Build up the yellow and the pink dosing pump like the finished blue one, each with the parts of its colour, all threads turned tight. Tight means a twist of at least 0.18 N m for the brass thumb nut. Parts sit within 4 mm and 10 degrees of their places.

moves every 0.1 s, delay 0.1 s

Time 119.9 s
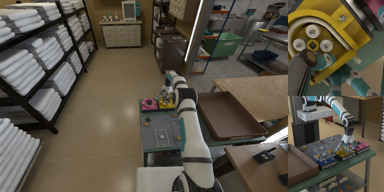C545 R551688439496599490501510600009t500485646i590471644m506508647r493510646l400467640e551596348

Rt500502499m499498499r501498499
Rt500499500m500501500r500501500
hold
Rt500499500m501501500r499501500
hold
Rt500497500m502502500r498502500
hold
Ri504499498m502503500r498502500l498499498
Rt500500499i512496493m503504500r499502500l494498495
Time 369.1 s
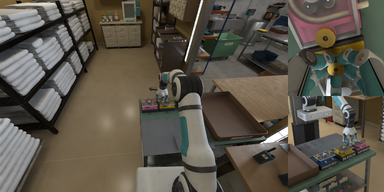C545 R539682427500600500596500527019t500483647i516495647m511514647r489515647l483494647e544571336

R503499499500552500500
R503499498500552500500
R503500498500552500500
R503500498500552499500
R502499498500550499500t500507497i491502496m491493495r506491495l509505495
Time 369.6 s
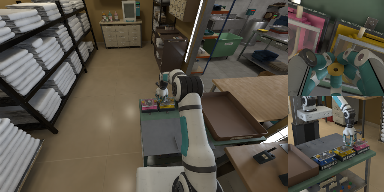C545 R539682427499600500581501442019t500484647i516495647m511514647r489515647l482494647e544571336

R502499498500541500500t500503499i497501499m497498499r502497499l503502499
R502500498500530500500t500499500i501500500m501500500r500501500l500499500
R502500498500516500500m500501500
R501500498500505500500t500499499i501500499m500501499r500500499l500500499
Rm500501499r499501499l499500499
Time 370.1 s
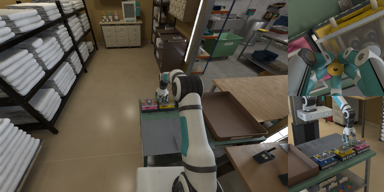C545 R539682427500600500527500404023t500481648i517494647m512515647r488517647l481493648e544571336

Rt500498500i503499500m501503500r498502500l497500500
Rt500494500i506498500m503505500r497504500l494499500
Rt500494499i504499500m502504500r498502500l496499500
R501499499500492500500t500497499m501502500l498500500
R501499499500480500500l498500500
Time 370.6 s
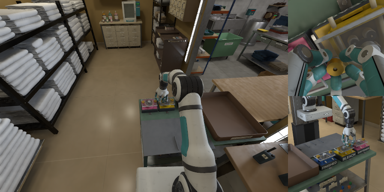C545 R539682427500600500527500404031t500476647i522493646m514519647r486519647l478492647e544571336

R501499499500466500500t500501500m499500500
R500499498500455500500l497502500
R500499499500450500500t500501500
R501499500500449500500l500501500
R501499499500448500500l501500500
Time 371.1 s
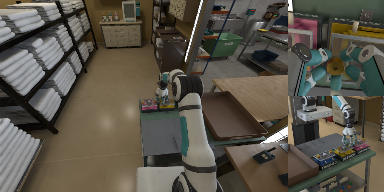C545 R539682427500600500582500442031t500476646i522493646m514519647r486519647l476493646e544571336

R501498499500448500500
R501498499500449500500
R501499499500449501500
R501499499500448501500
R501499499500448500500
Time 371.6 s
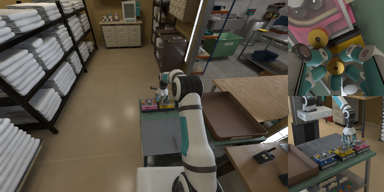C545 R539682427500600500593500537031t500476646i522493646m514519647r486519647l477493646e544571336

R501499499500449500500
R501499499500449500500
R501499499500448500500
R501499499500448500500
R501499499500449500500
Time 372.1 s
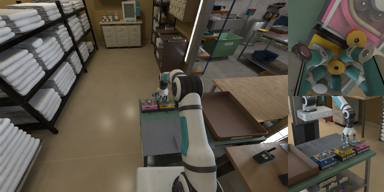C545 R539682427500600500510500600031t500476646i522494646m514519647r486519647l477493646e544571336

R501499499500449500500
R501499499500448500500
R500499499500448500500
R500499499500449500500
R501499499500449500500
